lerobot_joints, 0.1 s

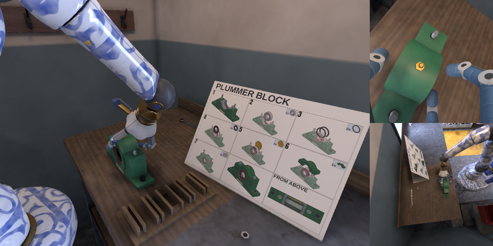R joints 41 19 16 121 43 58 -37, 444 -12 953, 17 63 -75, 96 -28 -2, 75, tips 0 -75 145, 26 18 143, -26 17 142. Torso joints 496. Base. Camera 51 -475 1292, 75 50 -43, 56 -83 1
{"j1.pos": 41.0, "j2.pos": 19.3, "j3.pos": 16.5, "j4.pos": 120.6, "j5.pos": 42.8, "j6.pos": 57.5, "j7.pos": -37.4, "grip.pos": 53, "thumb_x.pos": 0.0, "thumb_y.pos": -74.6, "thumb_z.pos": 145.1, "index_x.pos": 26.4, "index_y.pos": 17.5, "index_z.pos": 143.1, "middle_x.pos": -25.8, "middle_y.pos": 16.9, "middle_z.pos": 141.9, "t1.pos": 496.3, "forward.pos": 0.0, "left.pos": 0.0, "turn_left.pos": 0.0}

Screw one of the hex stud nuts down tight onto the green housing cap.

{"j1.pos": 41.0, "j2.pos": 19.2, "j3.pos": 16.5, "j4.pos": 120.6, "j5.pos": 42.7, "j6.pos": 57.6, "j7.pos": -37.3, "grip.pos": 51, "thumb_x.pos": 0.0, "thumb_y.pos": -71.4, "thumb_z.pos": 146.8, "index_x.pos": 28.0, "index_y.pos": 16.3, "index_z.pos": 145.8, "middle_x.pos": -26.6, "middle_y.pos": 16.0, "middle_z.pos": 145.6, "t1.pos": 496.3, "forward.pos": 0.0, "left.pos": 0.0, "turn_left.pos": 0.0}
